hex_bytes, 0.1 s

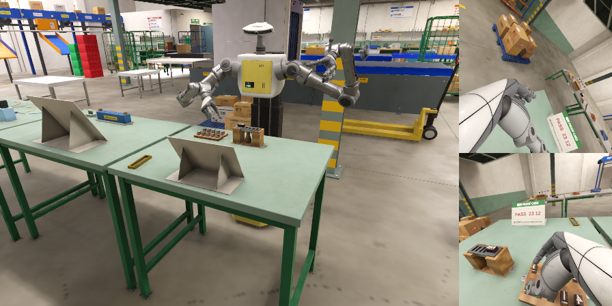R -78 430 1557, 60 74 -31, -46 0 -89, 23, tips 14 22 134, 17 76 135, 7 47 80, -10 43 71. L 427 154 1400, -88 21 -42, -47 -42 77, 104, tips 9 10 133, 25 -112 135, 6 -113 135, -11 -113 131. Base. Camera 540, -1 39 92, 100 2 0

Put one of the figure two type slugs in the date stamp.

7BE7FE8647F47E57EAC75800800800800800800800800800800800800800800800800800800000800800800800800800800800800800800800800800800
